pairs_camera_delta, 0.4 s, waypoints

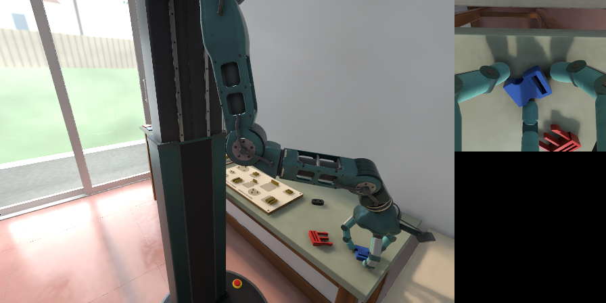R 366 268 547, 0 93 36, -99 4 -12, 48, tips 0 -33 152, 28 16 153, -28 16 153. Base. Camera 463, 0 -93 -36

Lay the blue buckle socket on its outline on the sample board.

position x=+0 y=+2 z=+1 rotation rx=+0.0 ry=+0.1 rz=-0.1 grip=-13 thumb thumb_x=+0 thumb_y=+10 thumb_z=+0 index index_x=-5 index_y=-3 index_z=+0 middle middle_x=+5 middle_y=-3 middle_z=+0 | base forward=+0 left=+0 turn_left=+0.0
